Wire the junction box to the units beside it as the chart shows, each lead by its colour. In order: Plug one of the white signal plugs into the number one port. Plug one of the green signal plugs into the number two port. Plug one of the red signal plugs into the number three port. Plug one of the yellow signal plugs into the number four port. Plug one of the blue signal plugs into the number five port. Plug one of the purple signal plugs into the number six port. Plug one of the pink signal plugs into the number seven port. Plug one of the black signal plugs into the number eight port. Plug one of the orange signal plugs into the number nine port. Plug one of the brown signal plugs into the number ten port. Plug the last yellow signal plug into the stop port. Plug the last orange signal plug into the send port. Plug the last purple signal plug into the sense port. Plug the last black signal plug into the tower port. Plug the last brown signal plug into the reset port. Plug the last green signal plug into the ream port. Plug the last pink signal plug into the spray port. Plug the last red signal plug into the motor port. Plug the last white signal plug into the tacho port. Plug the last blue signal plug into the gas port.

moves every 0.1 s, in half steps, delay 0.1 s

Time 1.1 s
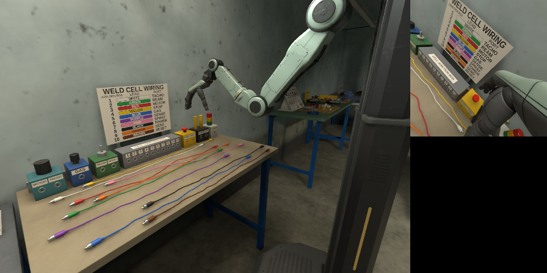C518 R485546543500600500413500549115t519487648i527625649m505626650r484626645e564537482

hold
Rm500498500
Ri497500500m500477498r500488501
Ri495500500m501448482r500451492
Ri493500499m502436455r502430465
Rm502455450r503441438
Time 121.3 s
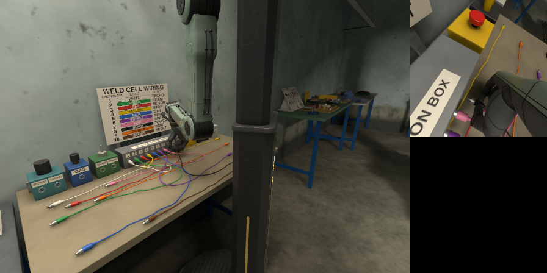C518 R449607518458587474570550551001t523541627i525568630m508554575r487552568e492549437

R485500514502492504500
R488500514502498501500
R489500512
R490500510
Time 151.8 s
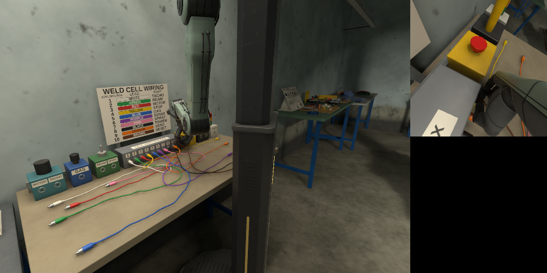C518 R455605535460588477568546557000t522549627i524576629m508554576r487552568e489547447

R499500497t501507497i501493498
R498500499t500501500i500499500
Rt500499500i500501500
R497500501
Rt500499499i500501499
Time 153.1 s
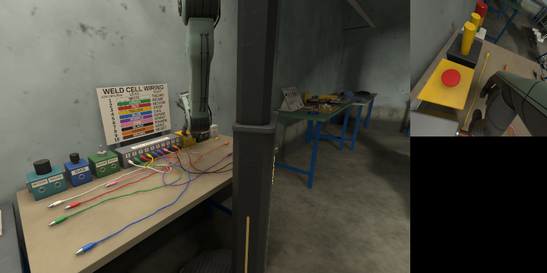C518 R473595549462592491581538545018t522531628i522585630m508552588r487550577e490546453

R583496564513544482500
R584500566512546479500
R584502566512546479500
R583508564510544478500
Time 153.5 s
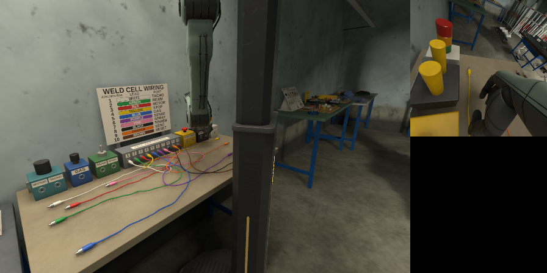C518 R492594564475596511596523517018t522530628i523583630m508553590r487548580e491543462

R582512563507542479500
R575518559505536482500
R566524554503528486500
R552530541503518490500
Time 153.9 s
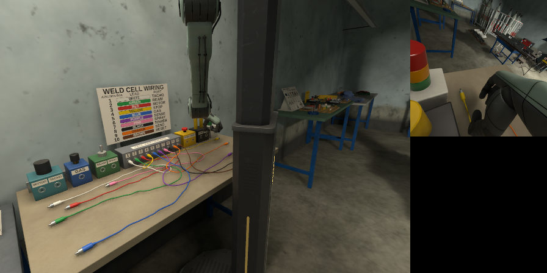C518 R510597578492598520599510489018t522530628i523583630m508553590r487548580e491536478

R534536526503508495500
R518532513
hold
hold
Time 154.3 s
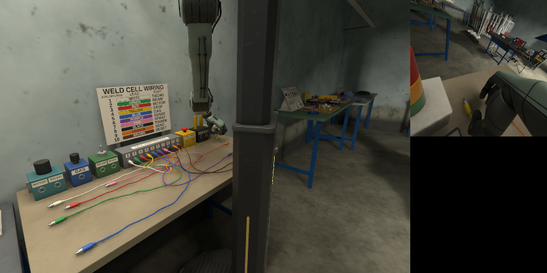C518 R517604584496598522598507484018t522530628i523583630m508553590r487548580e493530488

hold
hold
R502512513503502499500
R502522524505506499500
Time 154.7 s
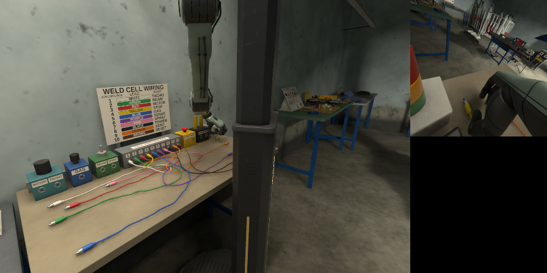C518 R517604584497597522598507484018t522530628i523583630m508553590r487548580e493530487

R502532522506506497500
R500540512506504497500
R500540504
R500532500502502501500
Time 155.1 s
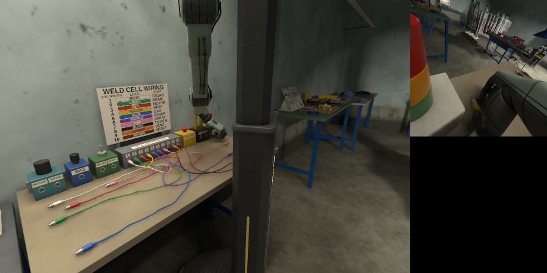C518 R518612588499596526598506480018t522530628i523583630m508553590r487548580e492525494

R500516500
hold
Ri500500501
Ri500500502
Rt500501500
Rt500504500i500496501
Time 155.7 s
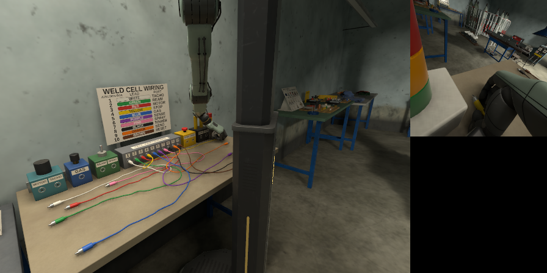C518 R518615588499596527598506479018t522530628i523582629m508553590r487548580e492522498

R498506499
Rt500504500i500496500
Ri500496500
Rt500502500i500496501
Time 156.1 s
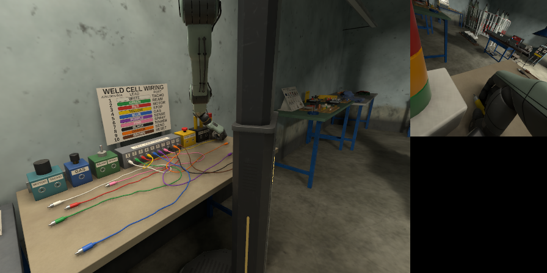C518 R518615588499596527598506479013t522534628i523579630m508553590r487548580e492522497

Rt500502500i500496501
Rt500503500i500496501
Ri500496500
Rt500503500i500496500
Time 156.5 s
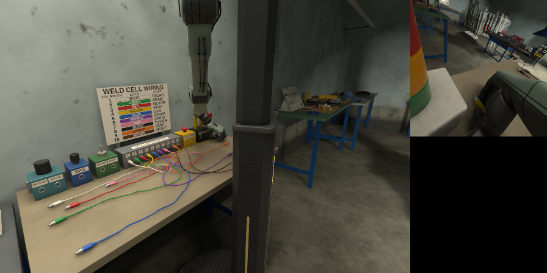C518 R518615588499596527598506479008t522537629i524575630m508553590r487548580e492522497

Rt500498500i500496501
Rt501504498i501496499m500500499r500500499
Rt502510495i502491496m500499496r500500497
Rt502516492i503488493r500500496
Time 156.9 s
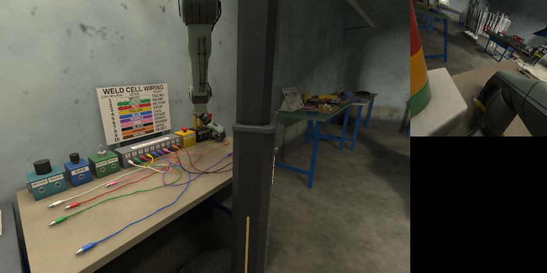C518 R518615588499596527598506479006t522537629i524571630m508553589r487548579e492522497

Rt501513494i502489494m500500496
Rt502514494i502488494m500500496r500500497
Rt502513495m500500496r500500497
Rt502514495i501487494m500500496r500500497
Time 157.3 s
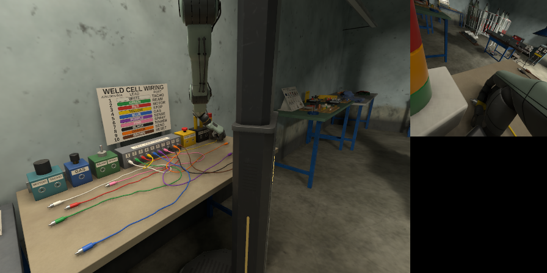C518 R518615588499596527598507480000t522542626i526569628m508552584r487548575e492522497

Rm500500496r500501497
R500498500m500500496r500501497
R499480497
R496458495500498500500t504512495i502488494m500501497r500501497
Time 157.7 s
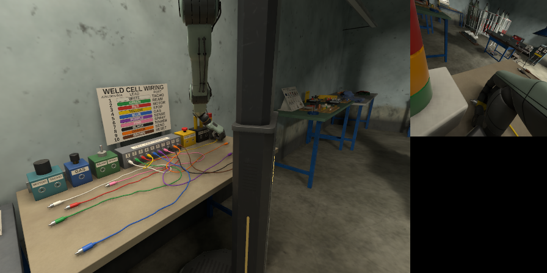C518 R518615588499596527598507479000t521542627i525569629m508552579r487549571e492522497

R491450488499494502500t504510496i502490495
R486456480499488502500t504511495i502488494m500502498r500501498
R483460477498484503500t504513494i503487493r499502499
R483462477498484503500
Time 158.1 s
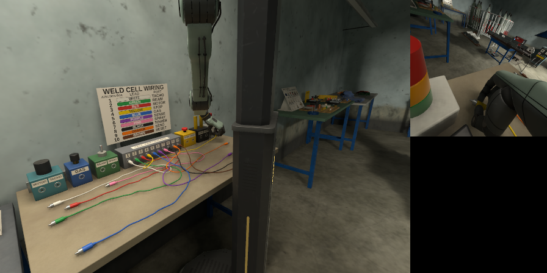C518 R516605586497596526598508484000t522542627i524569630m508553576r487550568e492530488

R482462476500484504500t504515493i503485492
R470468464498476508500
R461472450495468509500
R455478442495464509500
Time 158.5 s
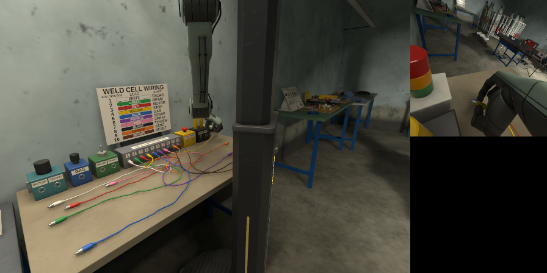C518 R510597580489596524599512499000t522542627i526568630m508554575r486552568e492537476

R443486431494458510500
R433498420491452511500
R425510418490450513500
R424522420489450512500
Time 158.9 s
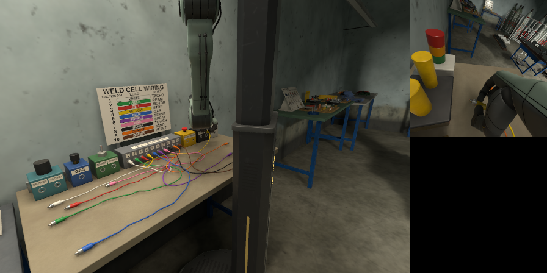C518 R498594564477596514594519528000t522542627i526569630m508554575r486552568e493545458

R422536428490454510500
R423548442491462508500
R436548466493478505500
R455540490498492503500
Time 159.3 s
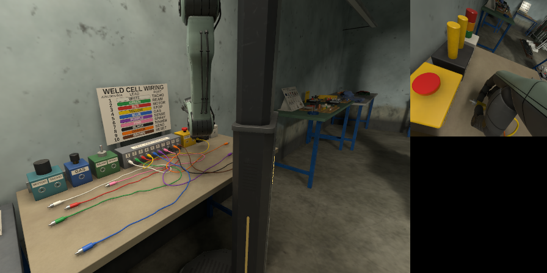C518 R481601547468595497578528556000t522542627i526569630m508554575r486552568e493548444

R477524501
hold
R500498500t504514495i502486493
R500498500t504509497i501490495r500500499
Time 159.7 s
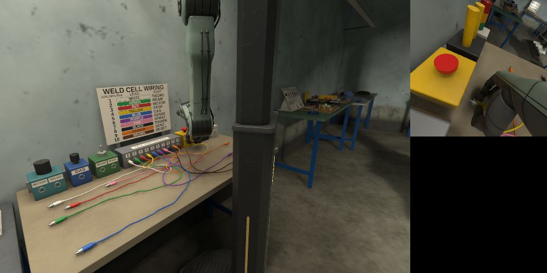C518 R474607546467594495576529558000t522542627i526569630m508554575r486552568e492548444

Rt503506498i499493496
Ri498492495
R499500502i500493496
R499500502
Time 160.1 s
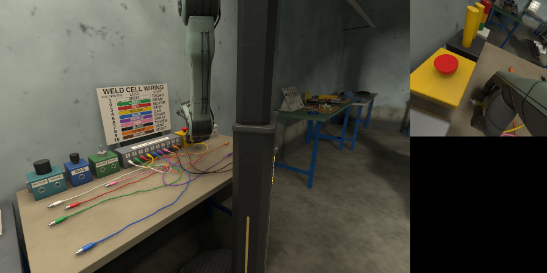C518 R474607546467594495576529558001t523541628i524569630m508554575r486552567e492548444

R499500502
R499500502498498499500
hold
R500500500500500500500
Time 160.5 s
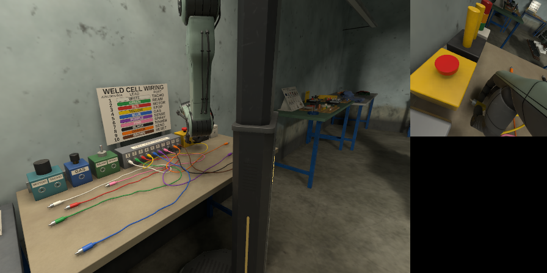C518 R474607547467594495576529559001t523541628i524569630m508554575r486552567e492548445

hold
hold
hold
R496498507502482504500
R489498515505468507500
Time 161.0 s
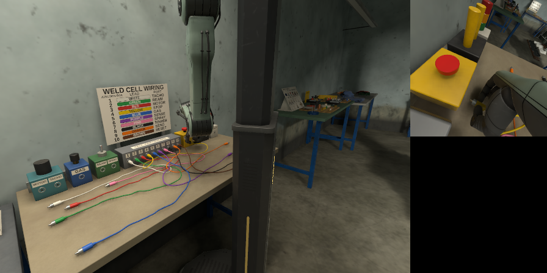C518 R474607547467594495575529559001t523541628i524569630m508554575r486552567e492548445

R489498515504476505500t503508497i502492495r500500501
R490498513t503510496i502490494
R491500508t503509497i502491495
R492500507t502507498i501493496
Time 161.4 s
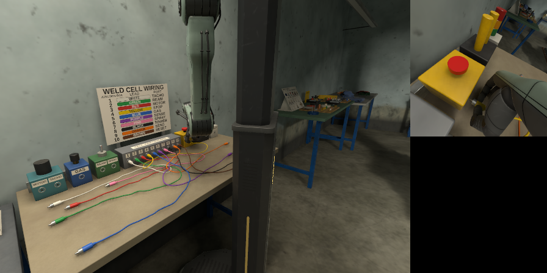C518 R472606550466593491564530571001t523541628i525569630m508554575r486552567e492548446

R494498506500504500500
R494496506500508500500t502508497i501492495
R492498507498512499500t503510496i502491495
R492500507498514496500t502509497
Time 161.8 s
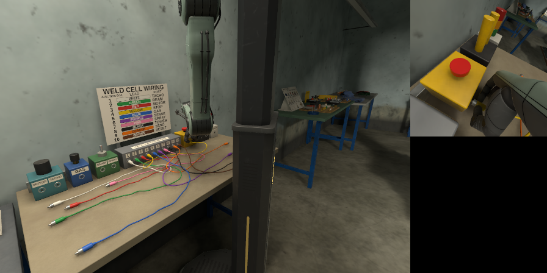C518 R471606551465593493566530569001t523541629i524568630m508554575r486552568e492547447

Rt503510496
Rt503511495i502489494
Rt503513494i502488493
Rt504515494i503486492
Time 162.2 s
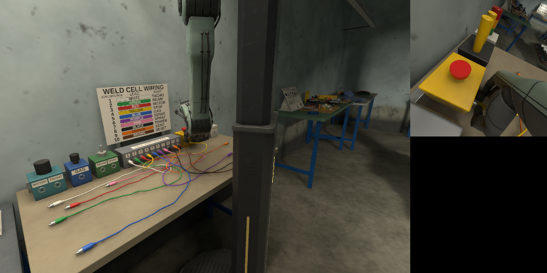C518 R470606551466594494571530564001t522541628i525568630m508554575r486552568e491547448

R495500504498502499500t504516493i503485491
R489500507498504499500i501484490
R481496512498506499500i497482488
R481496512t506514493i501483490
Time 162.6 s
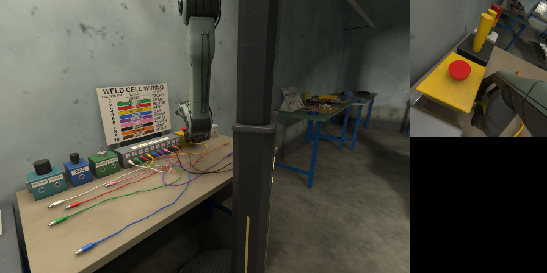C518 R470606551466594493572530562000t521543628i528569630m508554575r486552568e491547449

R482500515i504484490
hold
hold
R490500510501500498500
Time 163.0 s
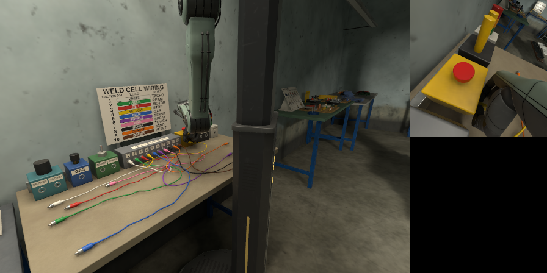C518 R469606552467594493573530561000t521543628i524569630m508554575r486552568e490546451

hold
R490500510500500500500
hold
R495498504
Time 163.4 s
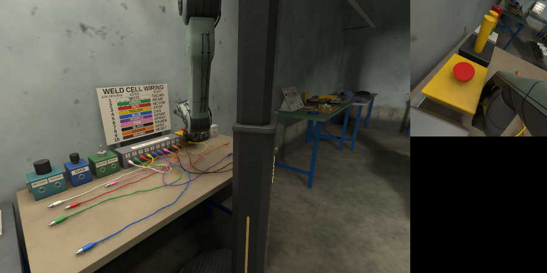C518 R469606552467594494574530561000t521543628i524569630m508554575r486552568e490546451

R500498500
R504500498500496500500
R505500496502492501500
R505500496
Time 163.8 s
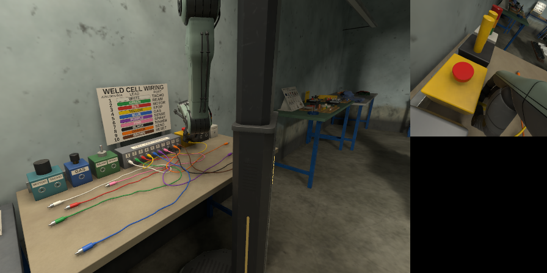C518 R469606552466594494573530562000t522543628i524569630m508554575r486552568e490547450

hold
hold
R503502499498500499500t502508497i502492496
R502502501t500501500i500499500
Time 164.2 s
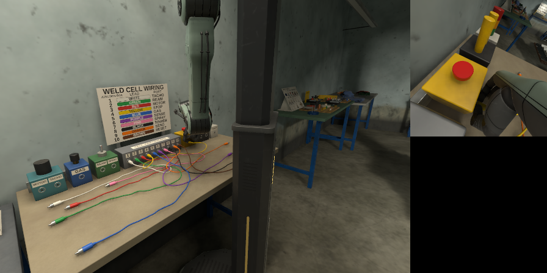C518 R469606552466594494571530564000t523542628i524569630m508554575r486552568e491547449

R500500500t500499500i500501500
R497500501
Rt501500499i500501499
R502498501t501499500i500501500
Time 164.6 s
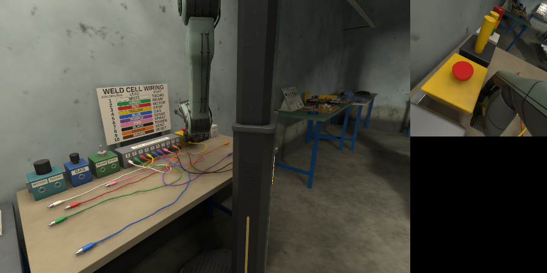C518 R469606552466594493571530564003t523540629i524570631m508554575r486552568e491547450

R515478502t501495501i499505500m500500501r500500501
R533456503501506498500t500491501i499509500m500499506r500498505
R555452504503526495500t499494500i499507500m500499507r500499506
R571458504505544491500t499498499m500500507r500499506
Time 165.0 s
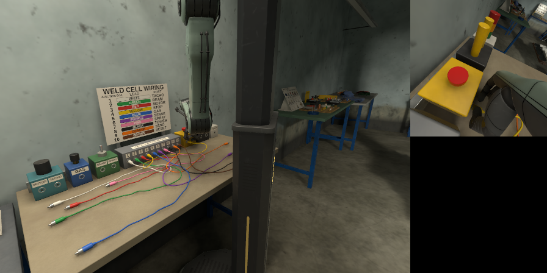C518 R473601552467594494572529563010t524536629i524575630m508554577r486551569e491547450

R574470503504554489500m500500507r501499506
R571482504502560488500m500499506r501498505
R570492503501562487500m500499505r500498504
R571498504500562484500r500499502
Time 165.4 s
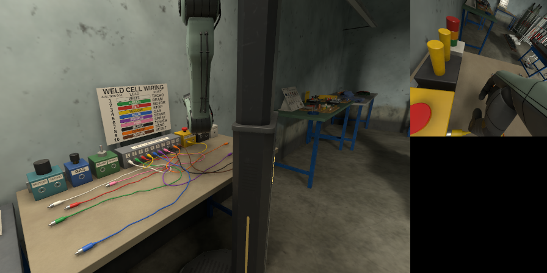C518 R489594554474596509593522531013t523534628i523579630m508553587r487549577e492546451

R570500506497560485500
R571502504497560485500
R571506504495560485500
R571510504492560486500
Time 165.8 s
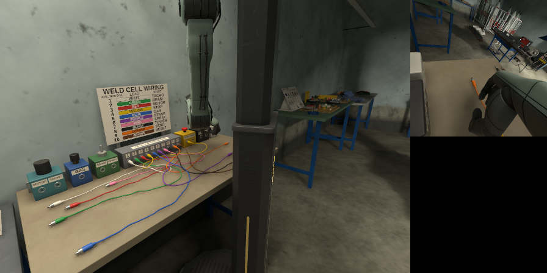C518 R505594555490598517598512486013t523534628i523579630m508552589r487548579e491544461

R573516505492558486500
R575526506493552489500
R560536504495534493500
R538542501498514496500
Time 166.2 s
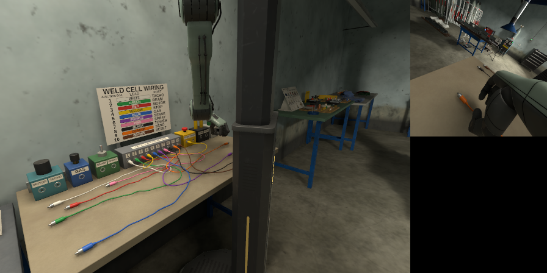C518 R522598556506599512583502445013t523534628i523579630m508552589r487548579e494537477

R519528499
R504508500
hold
hold
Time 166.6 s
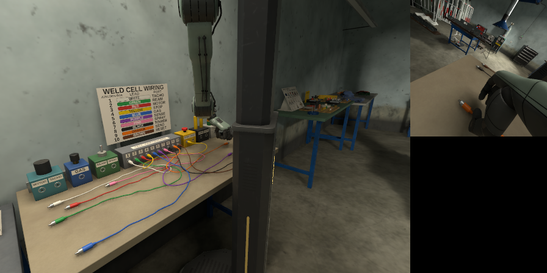C518 R528604557508599511580500440013t523534628i523579630m508552589r487548579e496535480

R507510511500498500500
R516520521500496500500
R514532520502496501500
R507540511502496501500
